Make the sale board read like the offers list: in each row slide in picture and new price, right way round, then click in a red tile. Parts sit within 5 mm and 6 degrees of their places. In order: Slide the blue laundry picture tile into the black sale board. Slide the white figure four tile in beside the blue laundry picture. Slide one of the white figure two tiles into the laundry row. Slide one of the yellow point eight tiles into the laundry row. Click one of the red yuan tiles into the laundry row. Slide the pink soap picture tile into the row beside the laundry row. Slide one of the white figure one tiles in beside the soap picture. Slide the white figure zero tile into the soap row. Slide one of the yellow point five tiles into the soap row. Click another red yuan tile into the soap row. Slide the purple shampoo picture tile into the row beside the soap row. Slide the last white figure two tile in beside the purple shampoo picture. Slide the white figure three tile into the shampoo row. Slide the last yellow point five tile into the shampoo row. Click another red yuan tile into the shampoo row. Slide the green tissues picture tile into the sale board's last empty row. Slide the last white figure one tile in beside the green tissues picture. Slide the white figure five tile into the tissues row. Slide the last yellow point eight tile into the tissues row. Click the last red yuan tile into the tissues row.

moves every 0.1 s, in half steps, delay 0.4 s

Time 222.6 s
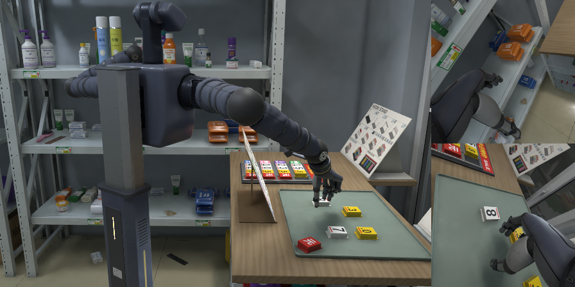C515 R588625543500600501565500576056t515511624i524582625m506582625r490540566l479539560e519537482 L427559704500600500443500418096t515512623i521394624m504394625r488393622l472396602e341548680

B500500434
L500500500 B500500439
B500500450
B500500465
R500500503 L497500500 B500500483
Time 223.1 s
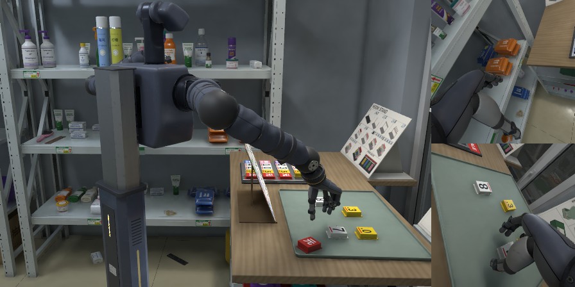C515 R578625515500600500579500562056t515511624i524582625m506582625r490540566l479539560e499537468 L450559704500600500428500430096t515512623i521394624m504394625r488393622l472396602e361547696

hold
R502500504 L497500503
hold
hold
hold
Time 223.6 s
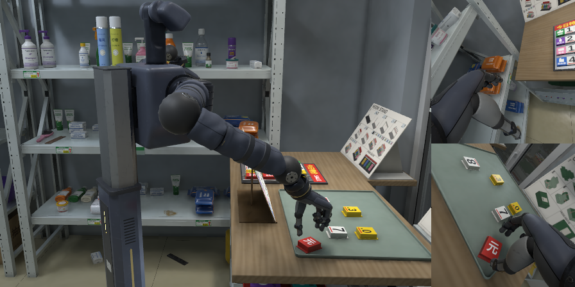C515 R566625493500600501588499548056t515511624i524582625m506582625r490540566l479539560e480537460 L470559700500600500418500443096t515512623i521394624m504394625r488393622l472396602e381547707

R501522496
R501544493500498500500
R502546494
R501534498
R500520500
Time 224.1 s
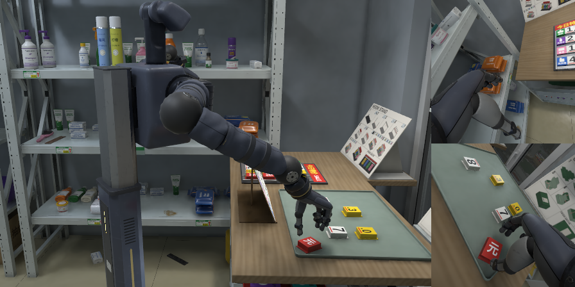C515 R567625494500600500588500548056t515511624i524582625m506582625r490540566l479539560e481537460 L470559700500600500418500442096t515512623i521394624m504394625r488393622l472396602e381548707

hold
hold
hold
hold
hold
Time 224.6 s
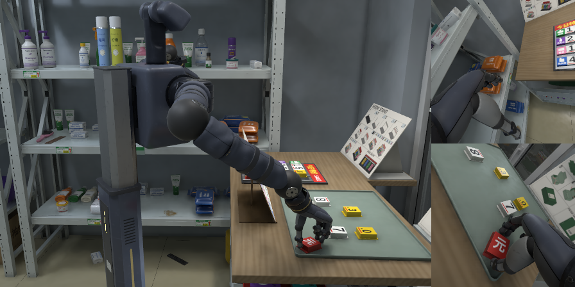C515 R567635493500600501587500549056t515511624i524582625m506582625r490540566l479539560e485541460 L470559700500600500418500442096t515512623i521394624m504394625r488393622l472396602e381548707

hold
R498498499
hold
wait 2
Rt500508500i500491500m500491500
R499500502t500512500i500488500m500488500
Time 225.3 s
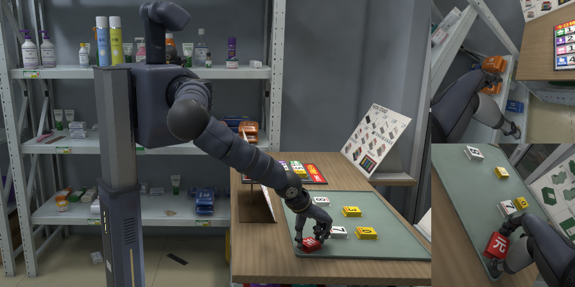C515 R567635493500600500587500549056t515511624i524582625m506582625r490540566l479539560e485541460 L470559700500600500418500442096t515512623i521394624m504394625r488393622l472396602e381548707

Rt500501500i500499500m500499500
R500498500t501516497i499494499m500495498r500500499l500500499
R500486500t503537488i498484496m499485494r500500497l501500497
R503472503t506553476i497472492m499474489
R508460515i497472491m499473489r500500497l501501497e502484501
R520456532t506551475i497469490m499471488r500500497l501501497e517482501
